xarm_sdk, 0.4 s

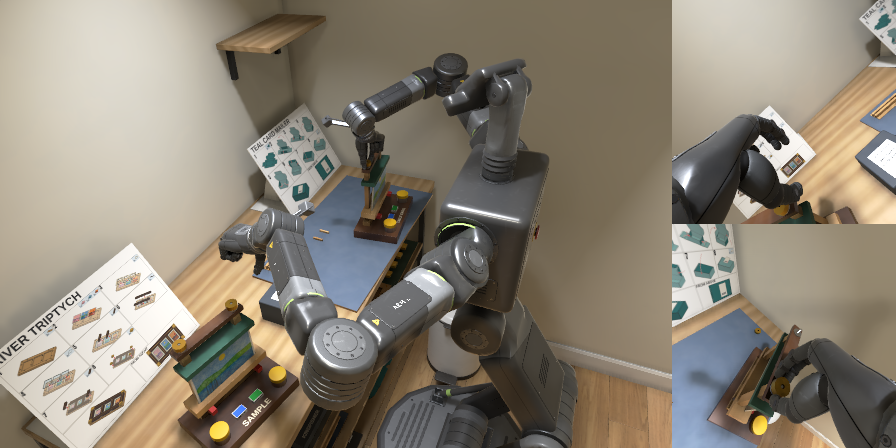R 430 -307 1119, 0 0 -100, 14 -99 0, 22, tips 15 27 125, 24 64 125, 6 66 126, -10 43 56, -22 42 51. L 458 286 1176, 26 -5 -96, -94 20 -26, 55, tips 15 -12 124, 24 -82 125, 7 -82 125, -10 -40 66, -22 -39 60. Base. Camera -129 891 1860, 40 -70 -59, -89 -45 -7
right.set_servo_cartesian([430.3, -306.7, 1118.8, 179.9, 0.0, 8.2])
right.set_gripper_position(199)
right.move_thumb(15.2, 27.5, 124.8)
right.move_index(23.9, 64.2, 125.4)
right.move_middle(5.7, 65.7, 125.8)
right.move_ring(-9.7, 42.9, 56.2)
right.move_little(-22.0, 41.8, 51.1)
left.set_servo_cartesian([457.7, 285.9, 1175.7, -164.8, 0.1, -101.8])
left.set_gripper_position(486)
left.move_thumb(15.0, -12.0, 124.3)
left.move_index(23.5, -81.7, 125.2)
left.move_middle(6.8, -82.1, 124.8)
left.move_ring(-10.1, -40.0, 66.1)
left.move_little(-21.7, -38.9, 59.6)
base.move(0.0, 0.0, 0.0)

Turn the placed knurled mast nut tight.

right.set_servo_cartesian([431.1, -306.0, 1119.1, 179.8, 0.2, 40.6])
right.set_gripper_position(294)
right.move_thumb(15.3, 21.8, 124.7)
right.move_index(23.9, 70.2, 125.4)
right.move_middle(5.7, 71.3, 125.7)
right.move_ring(-9.7, 41.4, 58.2)
right.move_little(-21.5, 40.8, 53.1)
left.set_servo_cartesian([457.8, 286.2, 1175.6, -164.7, 0.1, -101.8])
left.set_gripper_position(489)
left.move_thumb(14.8, -12.2, 124.3)
left.move_index(23.5, -81.9, 125.2)
left.move_middle(6.7, -82.8, 124.8)
left.move_ring(-10.1, -40.1, 66.1)
left.move_little(-21.4, -38.9, 59.7)
